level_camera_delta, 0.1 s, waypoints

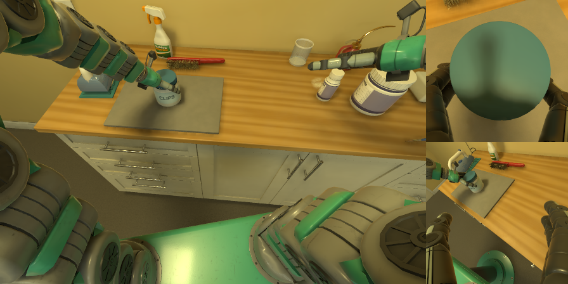R 271 264 398, -62 53 58, 77 30 56, 126, tips 0 -75 146, 12 74 147, -12 74 147. L -187 498 599, 28 80 53, 88 0 -47, 90, tips 0 56 146, 12 -51 147, -12 -51 147. Camera 580, 0 83 56, 100 0 0

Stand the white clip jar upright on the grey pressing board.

R500500500 L500501500500500500505t500503500i500498500m500498500
